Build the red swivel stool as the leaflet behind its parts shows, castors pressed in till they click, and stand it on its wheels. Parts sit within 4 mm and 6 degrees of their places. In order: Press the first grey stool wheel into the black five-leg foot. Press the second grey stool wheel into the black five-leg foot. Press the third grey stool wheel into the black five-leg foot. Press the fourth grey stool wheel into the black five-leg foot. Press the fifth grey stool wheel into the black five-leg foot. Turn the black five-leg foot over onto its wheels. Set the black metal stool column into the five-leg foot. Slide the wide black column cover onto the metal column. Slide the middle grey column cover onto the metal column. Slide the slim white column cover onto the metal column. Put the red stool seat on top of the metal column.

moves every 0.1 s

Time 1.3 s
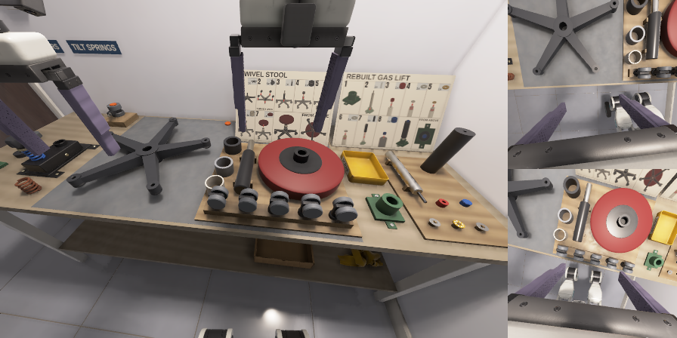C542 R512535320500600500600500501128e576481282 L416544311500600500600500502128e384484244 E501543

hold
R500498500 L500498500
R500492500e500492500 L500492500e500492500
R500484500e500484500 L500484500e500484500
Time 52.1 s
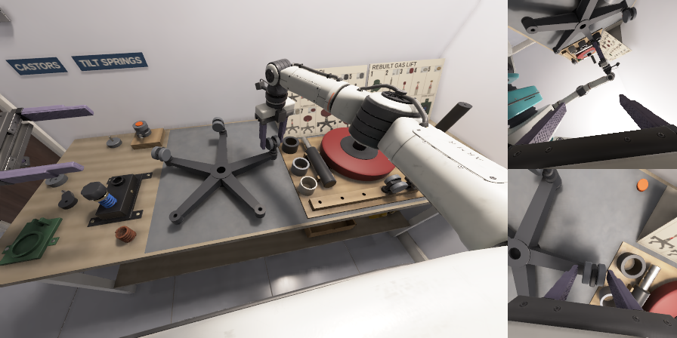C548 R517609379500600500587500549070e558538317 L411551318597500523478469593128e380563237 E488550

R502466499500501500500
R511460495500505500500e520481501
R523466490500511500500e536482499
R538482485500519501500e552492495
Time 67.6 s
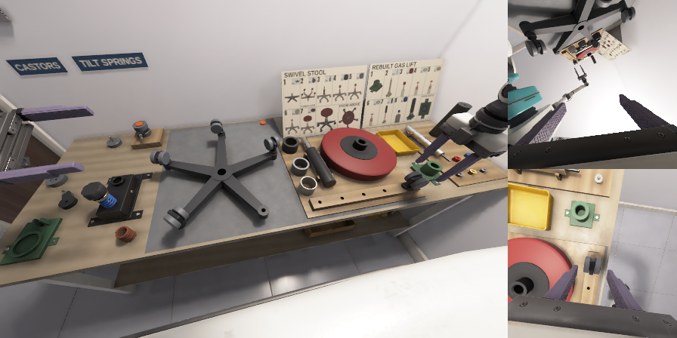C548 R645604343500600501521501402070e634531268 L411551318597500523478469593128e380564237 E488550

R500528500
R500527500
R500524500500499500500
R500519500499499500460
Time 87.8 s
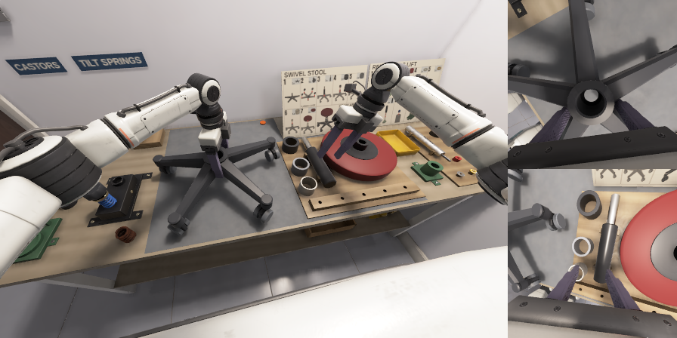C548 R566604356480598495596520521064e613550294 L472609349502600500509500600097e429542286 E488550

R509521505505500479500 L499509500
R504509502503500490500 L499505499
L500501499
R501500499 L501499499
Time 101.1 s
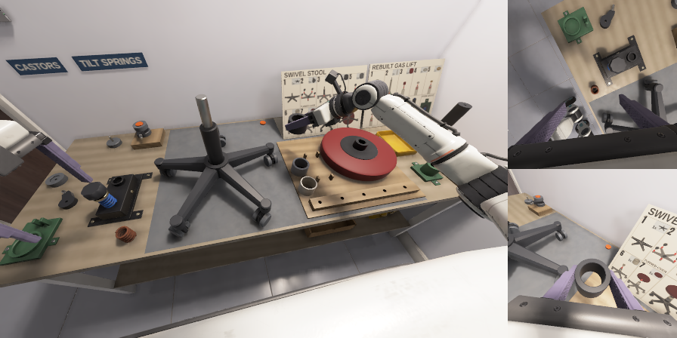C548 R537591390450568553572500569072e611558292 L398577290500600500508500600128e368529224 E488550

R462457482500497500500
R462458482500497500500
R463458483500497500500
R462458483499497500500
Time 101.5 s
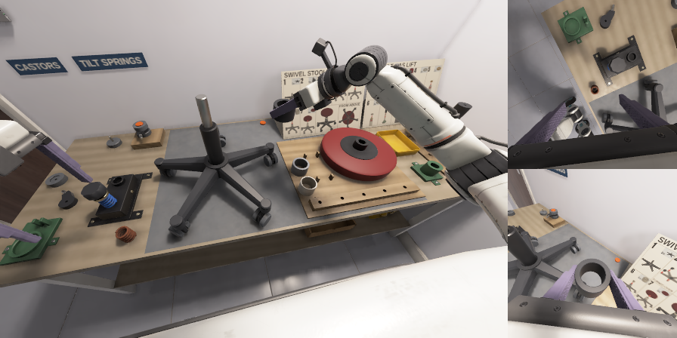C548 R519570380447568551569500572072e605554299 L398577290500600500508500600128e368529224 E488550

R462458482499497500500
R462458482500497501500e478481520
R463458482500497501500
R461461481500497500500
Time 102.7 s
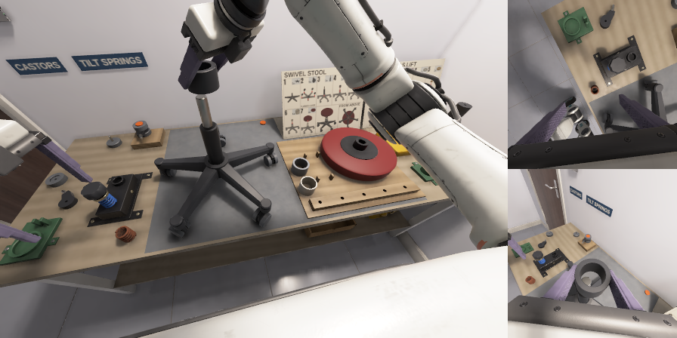C548 R465536353442568544560500580072e564535317 L398577290500600500508500600128e368529224 E488550

hold
hold
R501500500
R500503499
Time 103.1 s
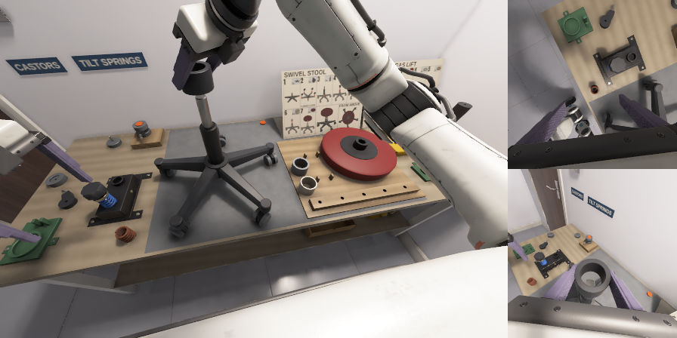C548 R463536352441568544560500580072e563535317 L398577290500600501508499600128e368529224 E488550

R500516499
R501531500
R501540501
R500543500
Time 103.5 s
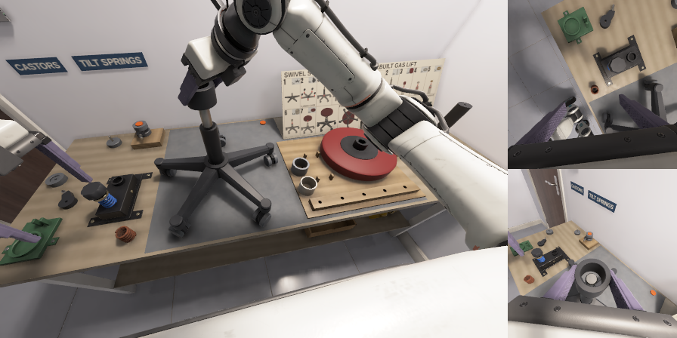C548 R464547352441568544560500580072e566542316 L398577290500600501508499600128e368529224 E488550

R500538500e510519495
R500531499
R500523500
R500520500
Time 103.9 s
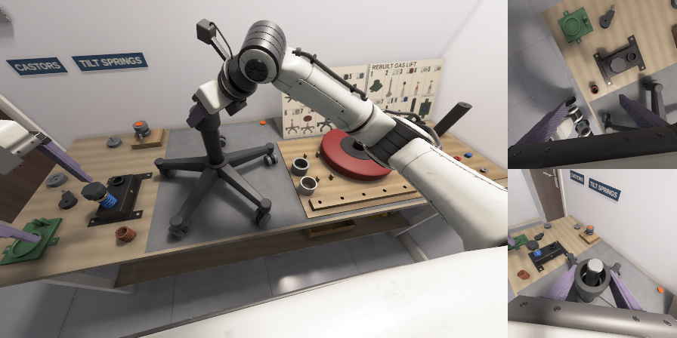C548 R464562352441568544560500580072e569550314 L398577290500600501508499600128e368529224 E488550

R500525500
R500533500
R500540500
R500544500
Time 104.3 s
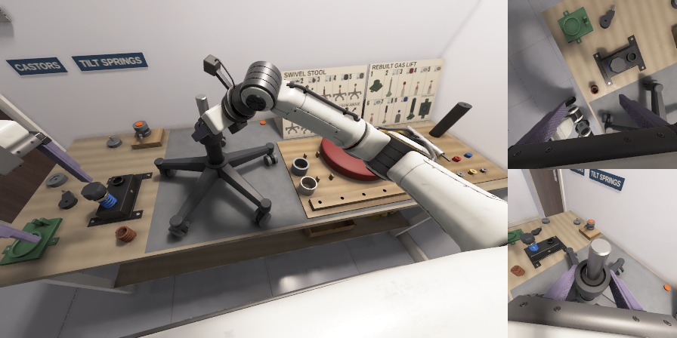C548 R463575352441568543560500580072e572557311 L398577290500600501508499600128e368529224 E488550

R500545500
R500543500
R500536500
R500525500
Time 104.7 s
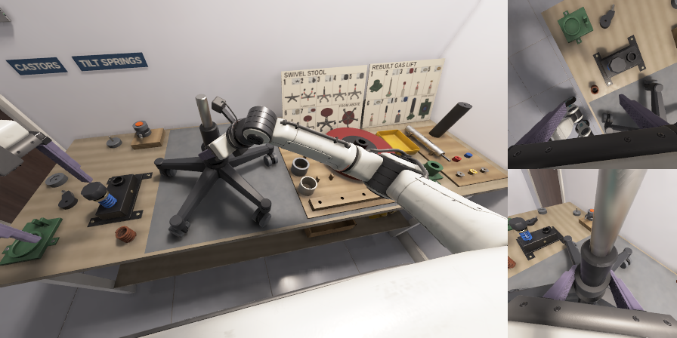C548 R463594352441568544560500580072e574567306 L398577290500600501508499600128e368529224 E488550

R501513500
hold
hold
R500501500
R500501500500500500522
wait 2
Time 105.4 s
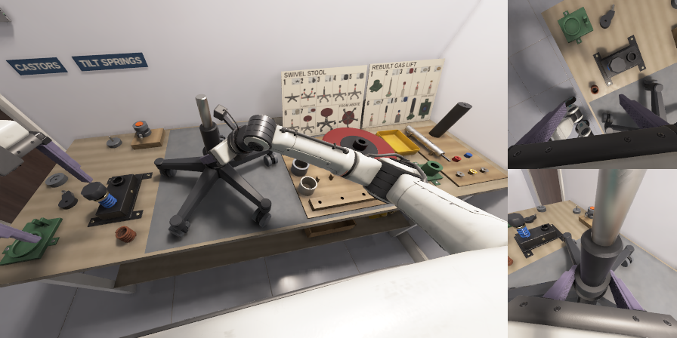C548 R464597352441568544560500580072e574568306 L398577290500600501508499600128e368529224 E488550

hold
hold
hold
R501497499
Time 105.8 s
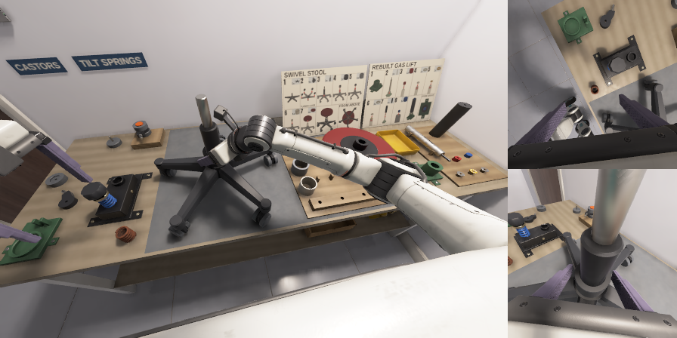C548 R464597352441568544560500580094e574568305 L398577290500600501508500600128e368529224 E488550

R508486494
R517474488500500500493e516488503
R526467484e525484502
R535468485500501500500
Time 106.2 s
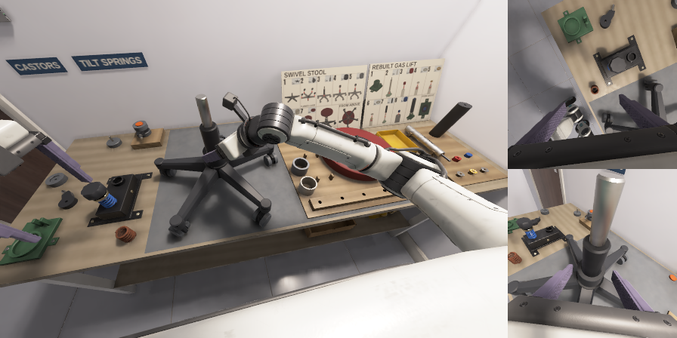C548 R473586347441568544560500580092e581564306 L398577290500600501508499600128e368529224 E488550

R545487492499502500500
R552508500499503500500
R555520505500504500500
R554523506500504500500
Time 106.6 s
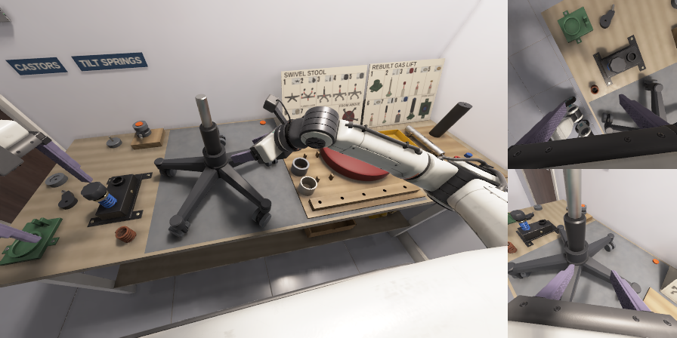C548 R492588347443568546563500577087e601562298 L398577290500600501508499600128e368529224 E488550

R554523506500503500500
R554523507500503500500
R554523507500504500500
R554523507500504499500
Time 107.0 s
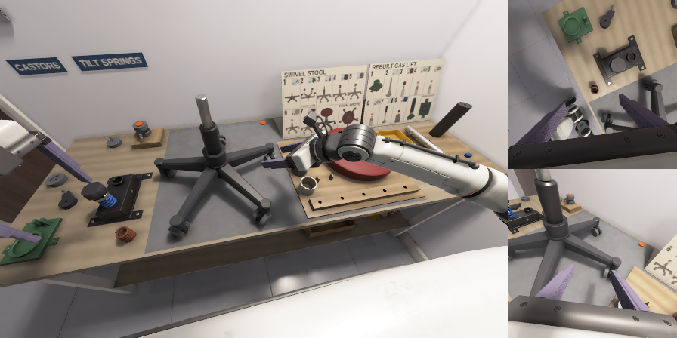C548 R519599351446568550568500574087e620557284 L398577290500600501508499600128e368529224 E488550

R554523506500504499500
R554523507500504500500
R553523507499504500500
R551522506499504500500
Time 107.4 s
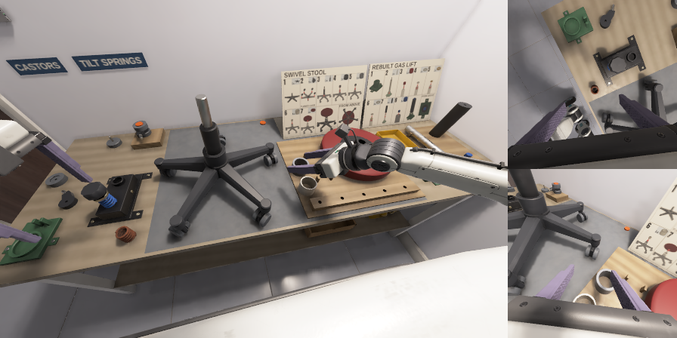C548 R539608354448568552571500570087e631547272 L398577290500600501508499600128e368529224 E488550

R543518505500503500500
R533514504500502499500
R518507502500502499500
hold
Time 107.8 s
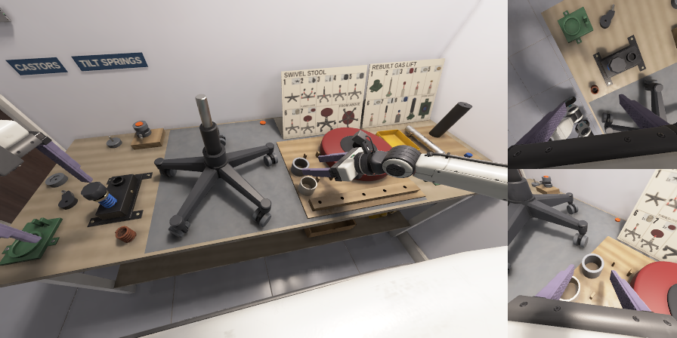C548 R554614356451568554574500567087e634541267 L398577290500600501508499600128e368529224 E488550

R500500500500500500500
hold
hold
R493510507
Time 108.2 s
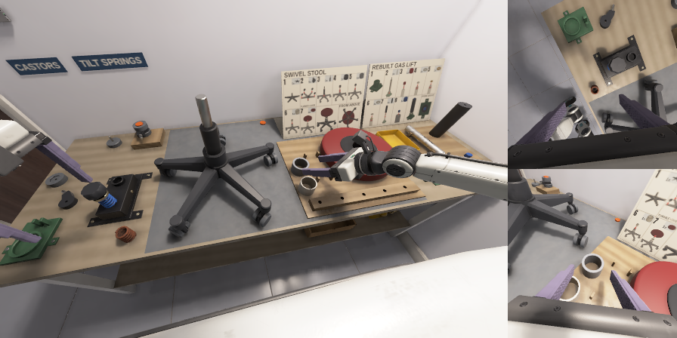C548 R554614356451568554574500567087e634541267 L398577290500600501508499600128e368529224 E488550

R486520515e489523516
R483523519
R484521519
R486520516
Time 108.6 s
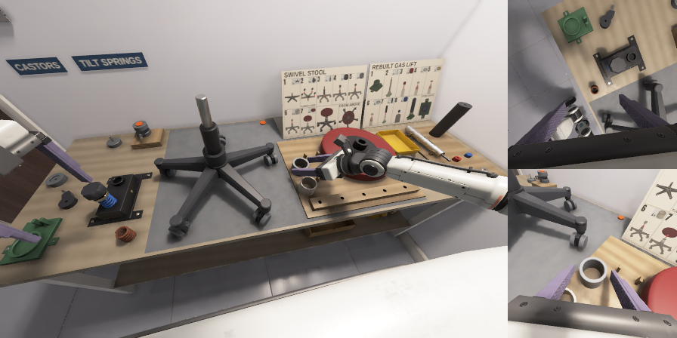C548 R546624364450568554574501567087e628552274 L398577290500600501508499600128e368529224 E488550

R489517513500500499460
R494510508500501499460
R498503503500501500460
R500501501
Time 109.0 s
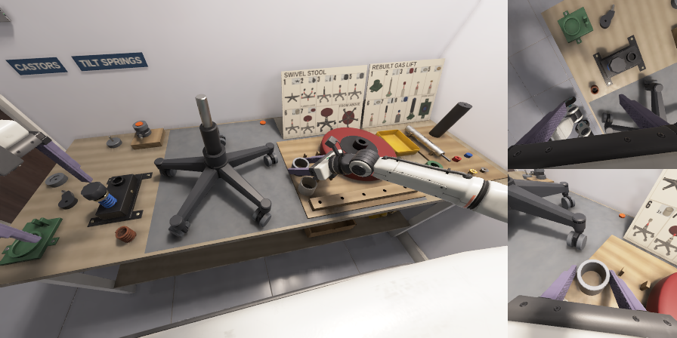C548 R544628367451568554574500567067e624557277 L398577290500600501508499600128e368529224 E488550

R500500500500500500460
R500500500500500500490
R500500500500500500490
R500500500500500500490
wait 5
R500483500
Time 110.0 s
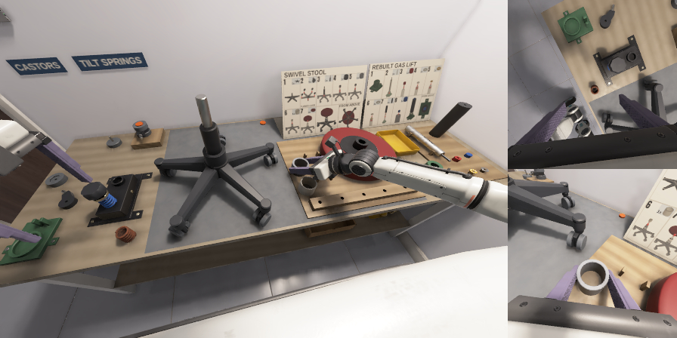C548 R544628367451568554574500567065e624557277 L398577290500600501508499600128e368529224 E488550

R500465500
R496451499
R490445498500499500500
R481446497500498500500
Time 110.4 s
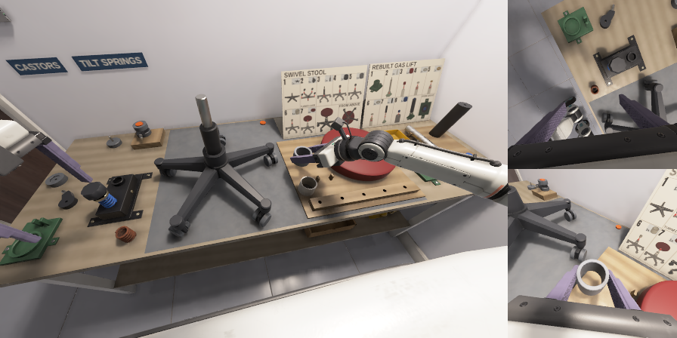C548 R542611367451568554574500567065e627550277 L398577290500600501508500600128e368529224 E488550

R472449496500497500500
R466451495500497500500
R465452495500497501500
R464452494500497501500e483496525
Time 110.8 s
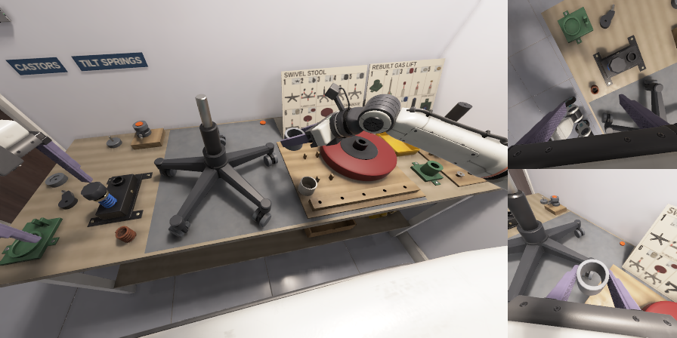C548 R528586364449568552571500570065e622549284 L398577290500600500508500600128e368529224 E488550

R464452494500497500500
R465452495500497500500
R465453495500497500500
R465452495500497500500
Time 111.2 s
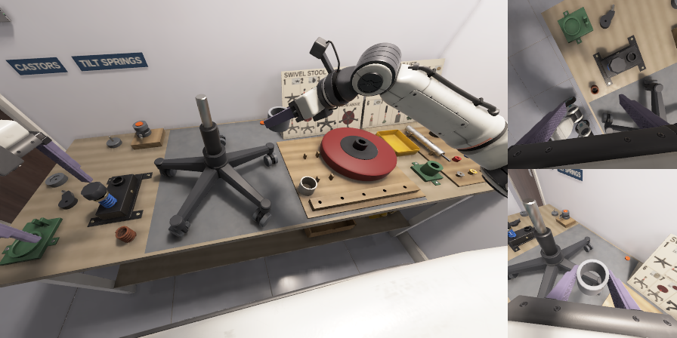C548 R513565361447569550568500573065e612546297 L398577290500600500508500600128e368529224 E488550

R464452494500497501500
R462455494500496501500
R459459494501497500500
R453465493501497500500
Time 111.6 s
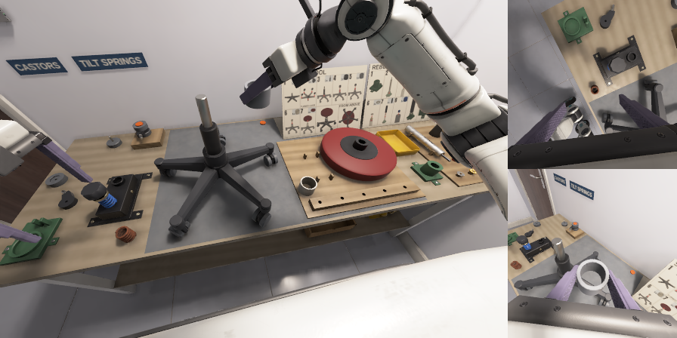C548 R499548359444569547565500576065e595539309 L398577290500600500508500600128e368529224 E488550

R449472492500497501500e457479520
R446480491500497501500
R446488491501497500500
R453495493501497500500
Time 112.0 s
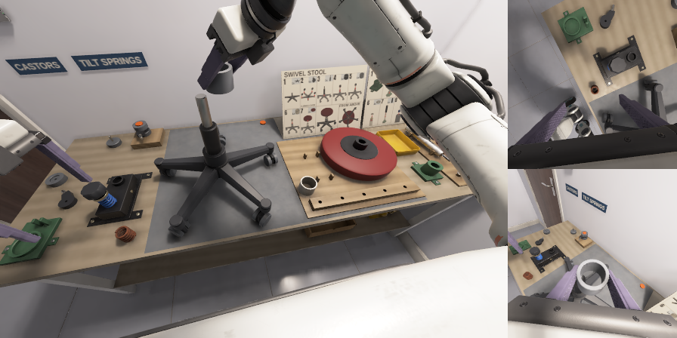C548 R473536354443569544561500579065e575530316 L398577290500600501508500600128e368529224 E488550

R464499494
R481500497500499501500
hold
R500500500
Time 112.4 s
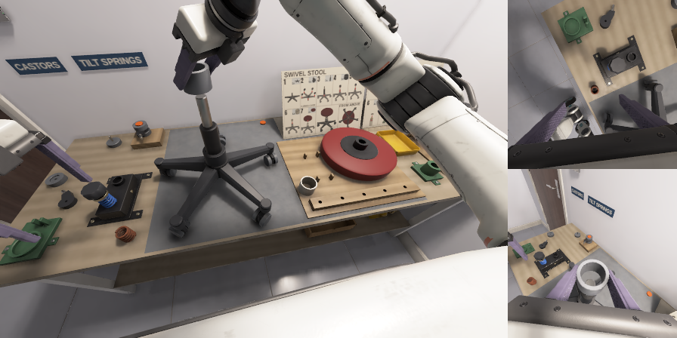C548 R463536352441568544560500580065e567529317 L398577290500600501508499600128e368529224 E488550

hold
R500502500
R500515500
R501530500
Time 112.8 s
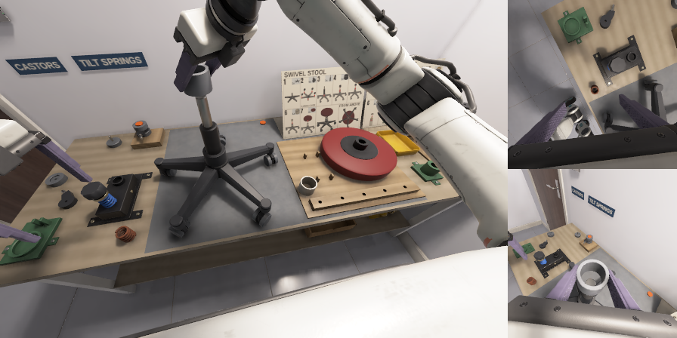C548 R463537352441568544559500580065e567531317 L398577290500600501508499600128e368529224 E488550

R501540500
R500542500
R500538499
R500531500
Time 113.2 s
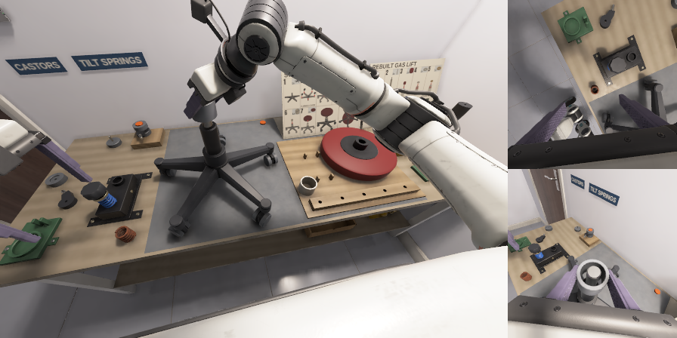C548 R463556352441568544559500580065e571542316 L398577290500600501508499600128e368529224 E488550

R500523500e506510497
R500519500
R500523500
R500532500
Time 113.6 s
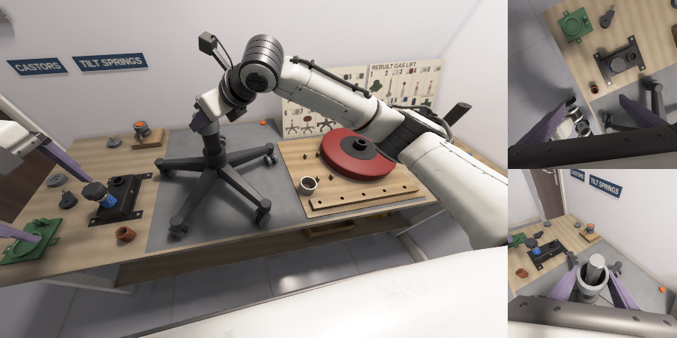C548 R463566352441568543559500580065e573547315 L398577290500600501508499600128e368529224 E488550

R500537500
R500539500
R500535500
R500526500
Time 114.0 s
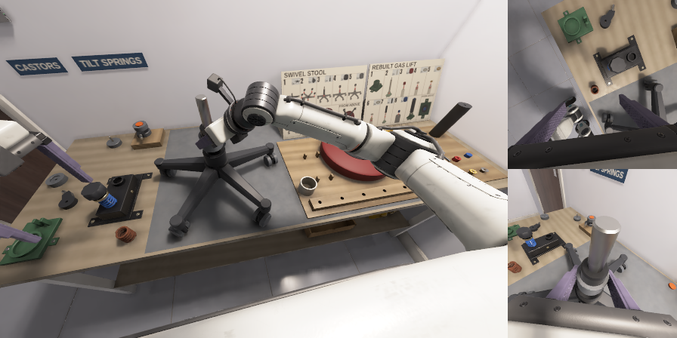C548 R463582352441568543559500580065e575556311 L398577290500600501508500600128e368529224 E488550

R500514500
hold
hold
R500501500500500500522
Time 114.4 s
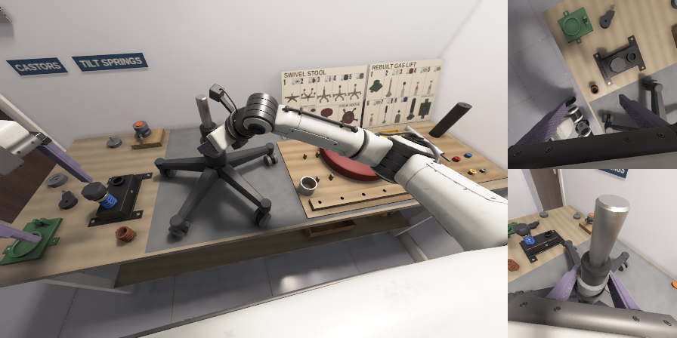C548 R464586352441568544559500580065e575557311 L398577290500600501508499600128e368529224 E488550

hold
hold
hold
hold
hold
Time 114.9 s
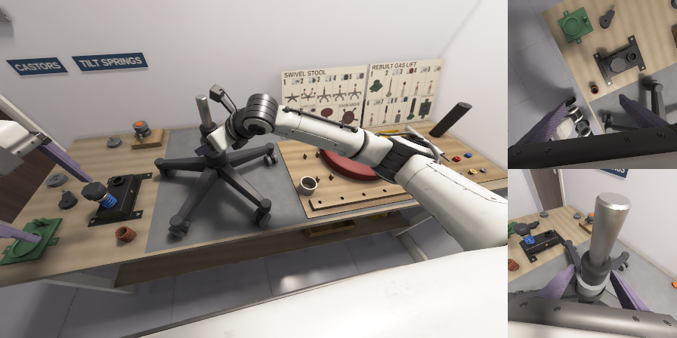C548 R464586352441568544559500580087e575557311 L398577290500600501508500600128e368529224 E488550

R501497499
R509485493
R518472487500500500486e516484502
R530467482500501500500
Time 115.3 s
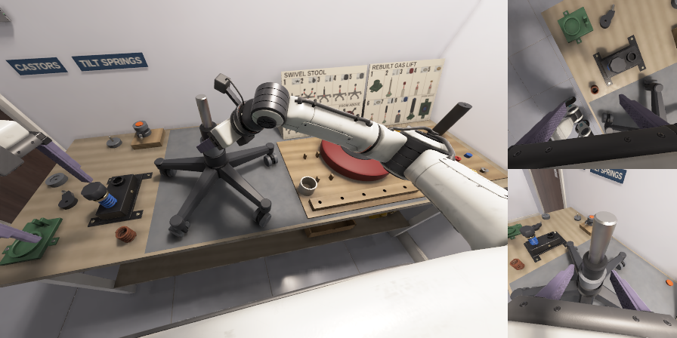C548 R468580349441568544560500580087e579554311 L398577290500600500508500600128e368529224 E488550

R540472480
R548494483499502500500
R553518487499503500500
R555530490500504500500
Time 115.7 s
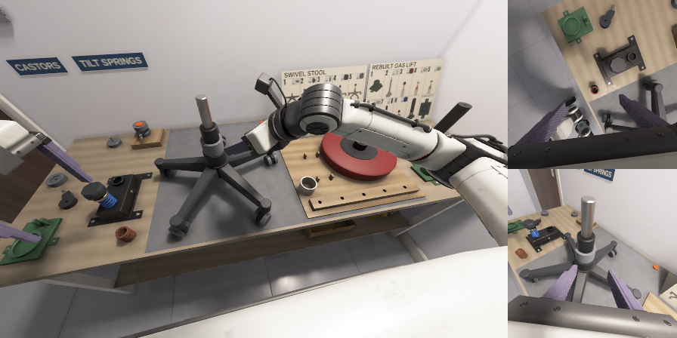C548 R491578342443568546563500578073e598552304 L398577290500600501508499600128e368529224 E488550

R555531491500504500500
R555530491499503500500
R555530491499503499500
R555530491500504499500
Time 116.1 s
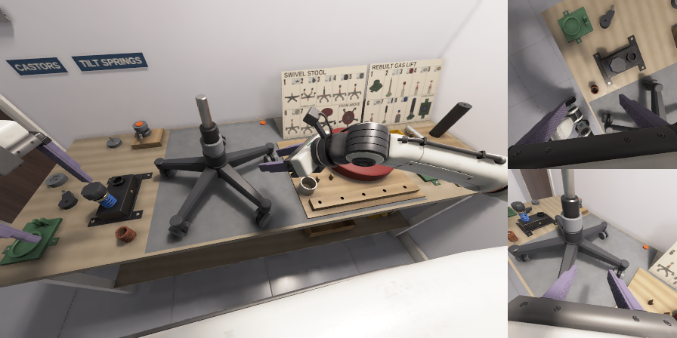C548 R512590339445568548566500575073e621550285 L398577290500600501508499600128e368529224 E488550

R554530491500504500500
R555530491500504500500
R555530490500504500500
R554530490500503500500
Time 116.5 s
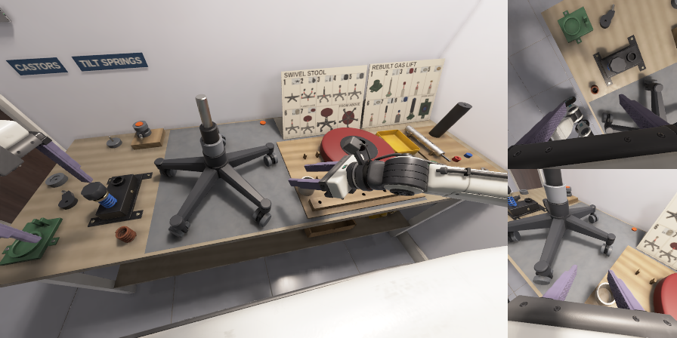C548 R539604335448568552571500570073e635536266 L398577290500600501508499600128e368529224 E488550

R552529491499503499500
R544524493499503499500
R533518495500503500500
R518511497
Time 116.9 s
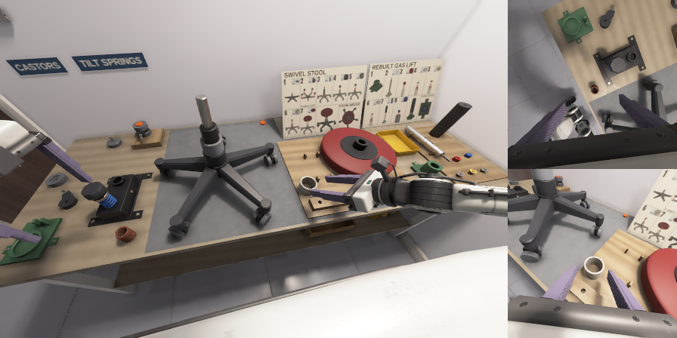C548 R557614332451568554574500567073e638525257 L398577290500600501508499600128e368529224 E488550

hold
hold
hold
R500500500
hold
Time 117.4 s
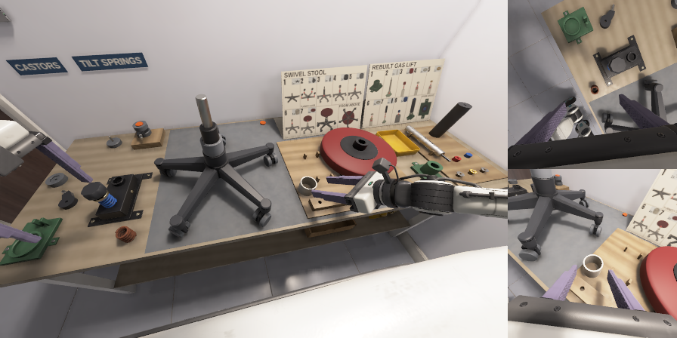C548 R557614332451568554574500567073e638525257 L398577290500600501508499600128e368529224 E488550

R497505504
R490514511
R486520517
R484522519
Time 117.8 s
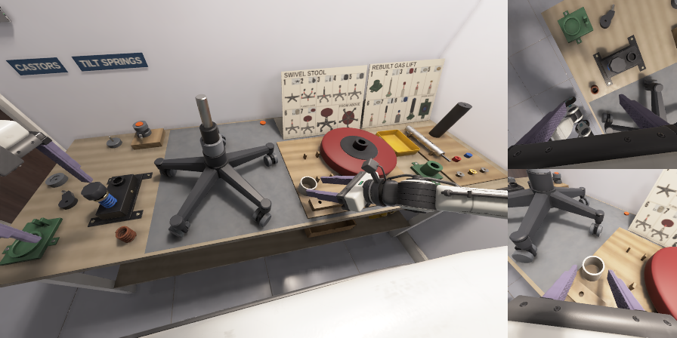C548 R554618335451568554574500567073e637532262 L398577290500600501508499600128e368529224 E488550

R485521518
R487518515
R491513511500500499460
R496506505500500499460
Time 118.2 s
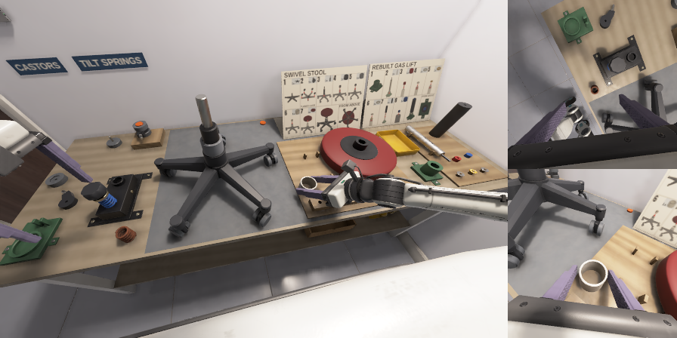C548 R548627342451568554574500567073e633543268 L398577290500600501508499600128e368529224 E488550

R500501502500500500460
R501500500
R500500500500500500460
R500500500500500500490
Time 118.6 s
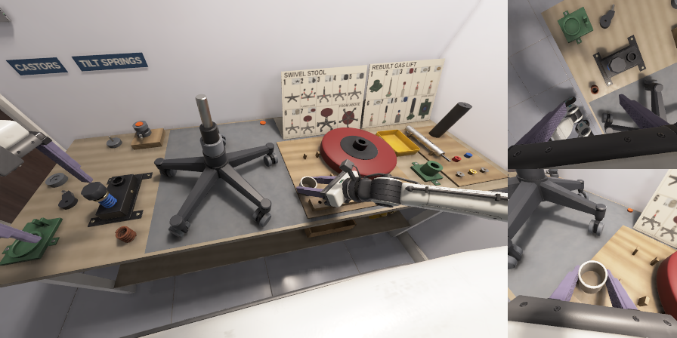C548 R547628343451568554574500568058e633544268 L398577290500600501508499600128e368529224 E488550

R500500500500500500490
R500500500500500500490
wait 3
R500482500
R499464500
R495451500
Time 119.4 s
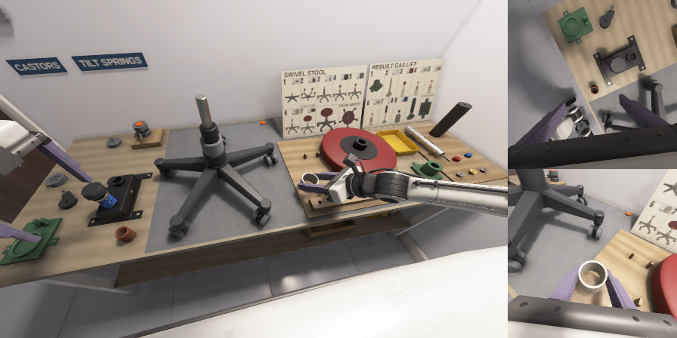C548 R547620343451569554574500567058e634540267 L398577290500600500508500600128e368529224 E488550

R489445501
R480446503500499500500
R470449504500497500500
R464451505500497500500e492507522
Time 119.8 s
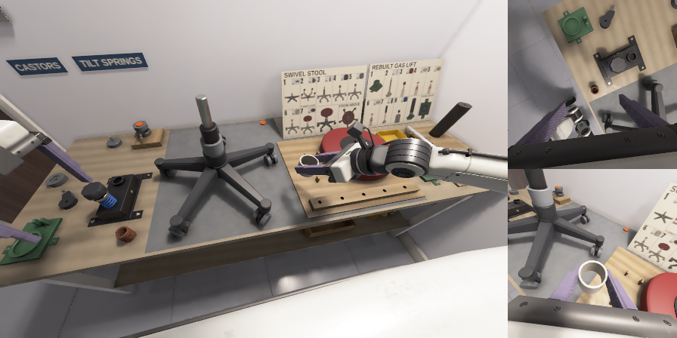C548 R539597344450569553573500569058e634536268 L398577290500600501508500600128e368529224 E488550

R463452505500497501500e486507529
R463452505500497501500e483507533
R463453505500497500500
R463453505501497500500
